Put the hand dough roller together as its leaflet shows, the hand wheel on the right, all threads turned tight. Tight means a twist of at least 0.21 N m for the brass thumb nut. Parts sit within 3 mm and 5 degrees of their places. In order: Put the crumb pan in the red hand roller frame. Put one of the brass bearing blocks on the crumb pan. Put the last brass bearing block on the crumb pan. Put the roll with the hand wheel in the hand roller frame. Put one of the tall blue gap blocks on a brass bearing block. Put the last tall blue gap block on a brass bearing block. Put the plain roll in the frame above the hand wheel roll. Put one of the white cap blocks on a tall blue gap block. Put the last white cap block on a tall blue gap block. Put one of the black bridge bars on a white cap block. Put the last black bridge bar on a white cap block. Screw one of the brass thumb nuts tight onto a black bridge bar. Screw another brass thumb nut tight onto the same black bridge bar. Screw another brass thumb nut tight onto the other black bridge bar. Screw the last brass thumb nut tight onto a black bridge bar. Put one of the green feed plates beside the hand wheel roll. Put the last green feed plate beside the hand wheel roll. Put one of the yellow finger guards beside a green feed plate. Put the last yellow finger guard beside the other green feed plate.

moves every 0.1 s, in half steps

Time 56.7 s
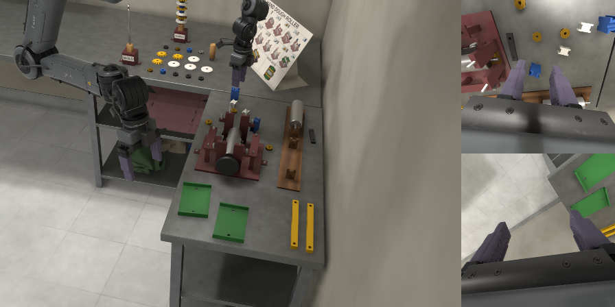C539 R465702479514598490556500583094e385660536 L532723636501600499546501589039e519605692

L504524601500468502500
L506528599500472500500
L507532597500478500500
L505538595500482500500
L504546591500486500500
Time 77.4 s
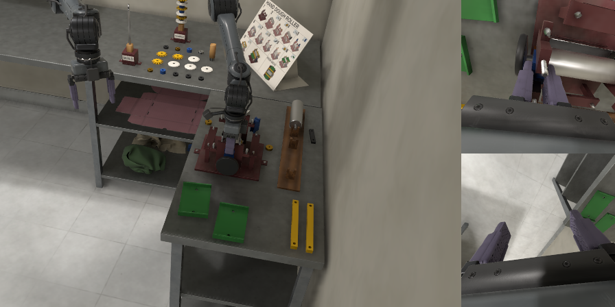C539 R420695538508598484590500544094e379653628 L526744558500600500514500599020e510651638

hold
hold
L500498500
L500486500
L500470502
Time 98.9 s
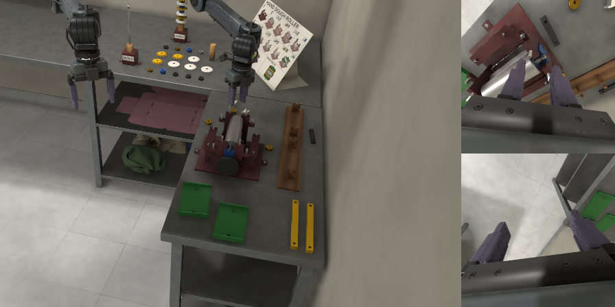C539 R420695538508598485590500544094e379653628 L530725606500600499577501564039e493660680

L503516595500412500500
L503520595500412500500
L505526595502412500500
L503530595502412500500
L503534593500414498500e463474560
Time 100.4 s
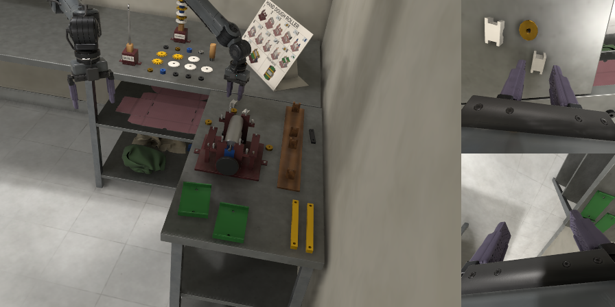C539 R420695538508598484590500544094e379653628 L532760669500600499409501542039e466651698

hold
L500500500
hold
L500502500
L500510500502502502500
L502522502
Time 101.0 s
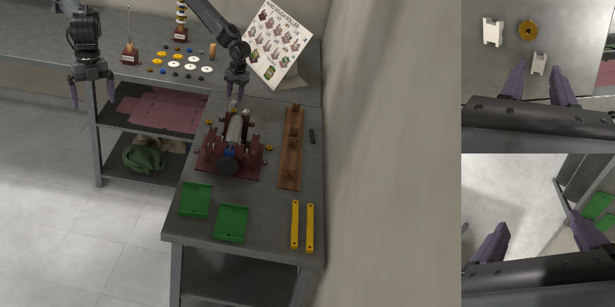C539 R420695538508598484590500544094e379653628 L532762669500600500410500543039e467652698

L502526502
L500524502
L500514500
hold
hold
L500500500500500500461
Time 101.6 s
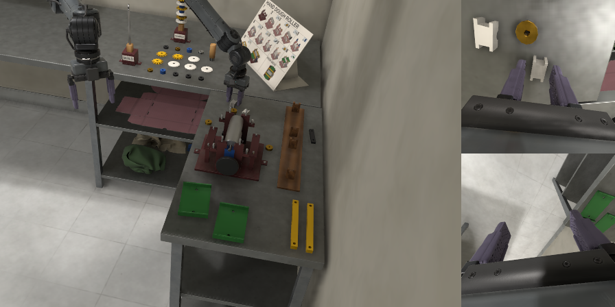C539 R420695538508598484590500544094e379653628 L533767669500600500410500543039e470653697

hold
hold
hold
hold
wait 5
L498500500
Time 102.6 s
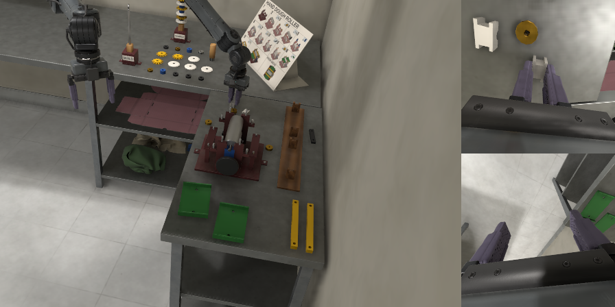C539 R420695538508598484590500544094e379653628 L533767669500600500410500543020e470653697

hold
hold
hold
L500482500
L498460498
L497438483500506500500e475486513
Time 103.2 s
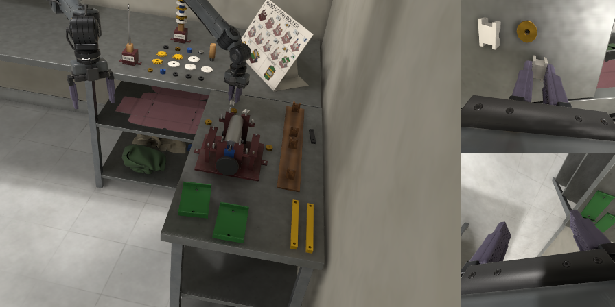C539 R420695538508598484590500544094e379653628 L532762669500600500410500543020e467652698

L499424465500512500500e476486516
L499420447500518500500e483490511
L496422432500522500500e494494509
L495426423500524500500e509500508
L496430420500526502500e521506506
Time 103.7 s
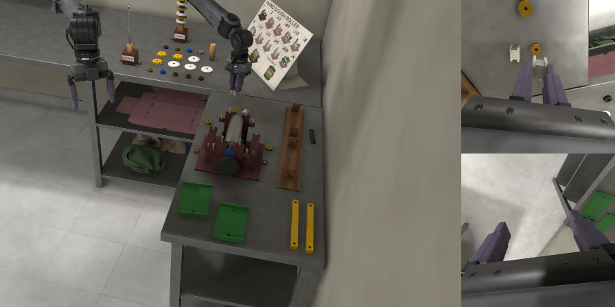C539 R420695538508598484590500544094e379653628 L531741653500600500419500558020e464650701

L497436416500528502500e531512500
L496440411500530500500e537516491
L494444409500530500500
L495446407500530500500
L497450405500530500500
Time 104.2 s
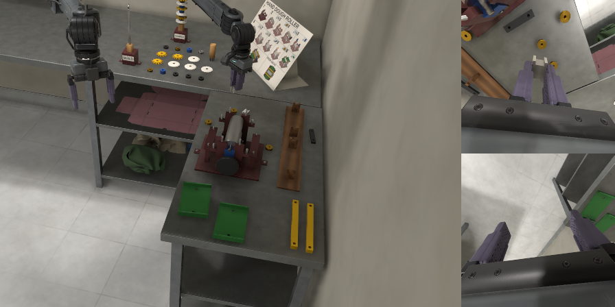C539 R420695538508598484590500544094e379653628 L530724629500600501438500578020e475654699

L495452405500530502500
L493456403500532502500
L494460401500532500500
L494466399500532500500
L494470399498534500500
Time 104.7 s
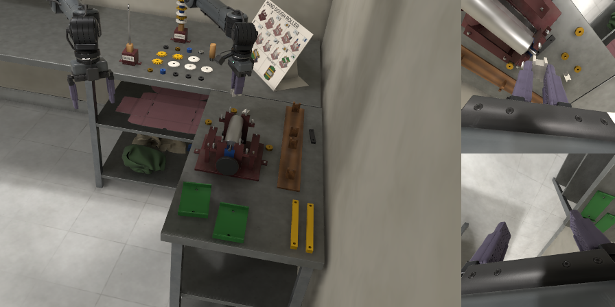C539 R420695538508598484590500544094e379653628 L529713602500600501464499593020e487660682

L493476396498534502500
L493484396500534502500
L493494394500534500500
L495508395498534500500
L495530403498532500500
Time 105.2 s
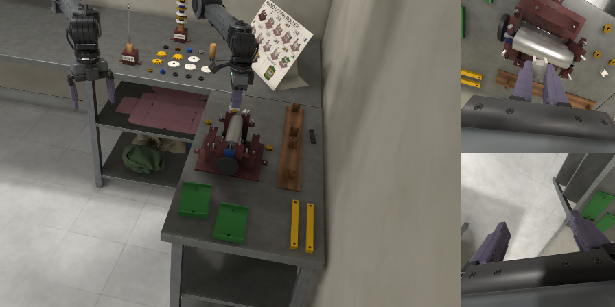C539 R420695538508598484590500544094e379653628 L527710573500600501497499600020e497659658

L493550415498528500500
L496568440500520500500
L497578463500512500500
L499566484498506502500e527488477
L501546496
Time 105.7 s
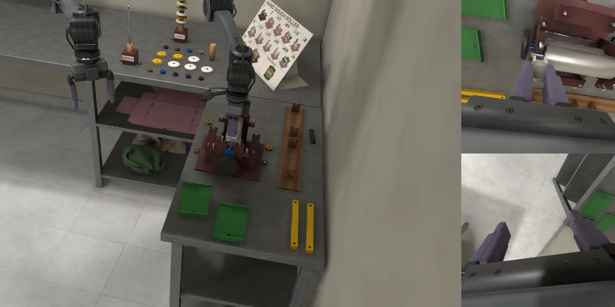C539 R420695538508598484590500544094e379653628 L526727558500600501514499599020e507654643

L502526502
hold
hold
hold
hold
L500504500
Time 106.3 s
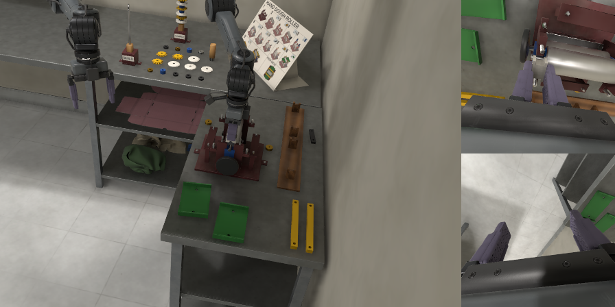C539 R420695538508598484590500544094e379653628 L526730558500600500514500599020e508653643

L500510500
L500512500500502498500
L500512500
L500510500500500500500
L500510502
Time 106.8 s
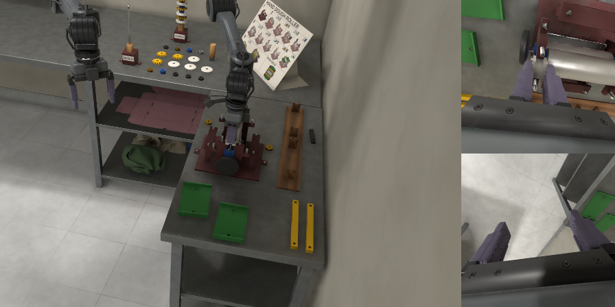C539 R420695538508598484590500544094e379653628 L526733558500600500515500599020e509653642

L500512500
L500510500
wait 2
L500500500500500500510
L500500500500500500507
hold
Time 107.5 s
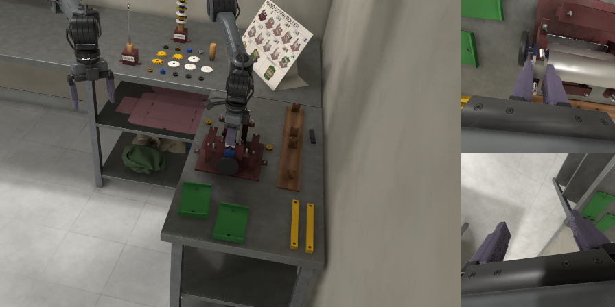C539 R420695538508598484590500544094e379653628 L526735558500600500515500599020e509653642

hold
hold
L500488500
L502470500500500500512
L503452515500494500500
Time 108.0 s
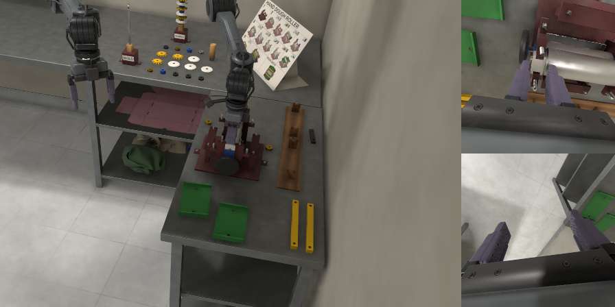C539 R420695538508598484590500544094e379653628 L526732558500600500515500599027e508653643

L507438536500486500500
L513446564502478500500
L519464588502470500500
L520482600500464500500
L522496602500462500500
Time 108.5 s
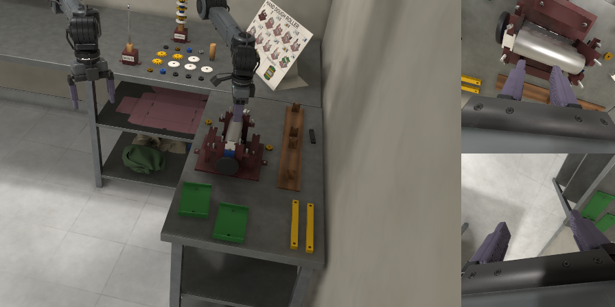C539 R420695538508598484590500544094e379653628 L530720576500600500492500600039e499659661

L522506602502462500500
L522512602502462500500
L522518602500462500500
L520524600500464498500
L521528598502464498500
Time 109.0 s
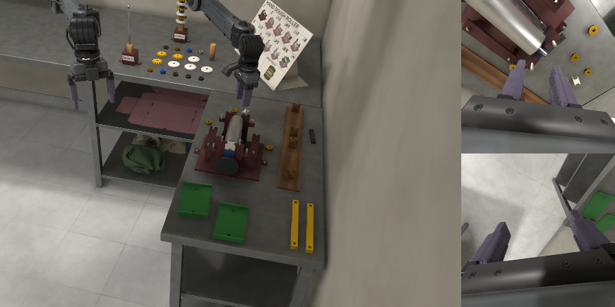C539 R420695538508598485590500544094e379653628 L535723605500600500457500590039e489660681

L521532598500464500500
L519538596500466500500
L517542595500466500500
L520546592500466498500
L518550590502468498500e476490519
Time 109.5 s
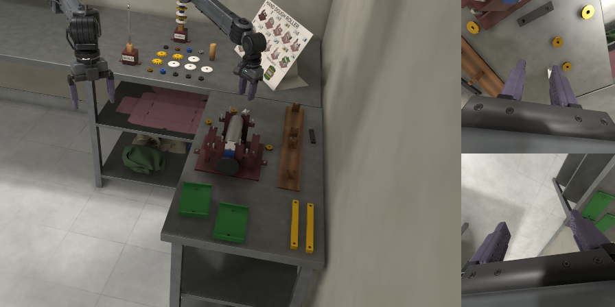C539 R420695538508598484590500544094e379653628 L541734631500600500430500571039e478657692

L518558583502470500500e483494511
L517564577500470500500e489498502
L513570566500476500500e498500500
L510574551500482500500e513502498
L508566532500488498500e519504496
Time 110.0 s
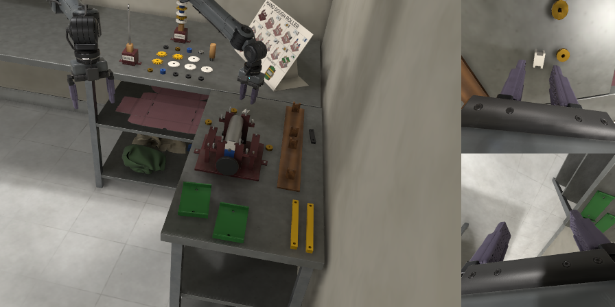C539 R420695538508598484590500544094e379653628 L545753651499600500414499551039e476656692

L503550513e519504496
L500530502e513504497
L500510500500500500500e504502499
Le502500500
hold
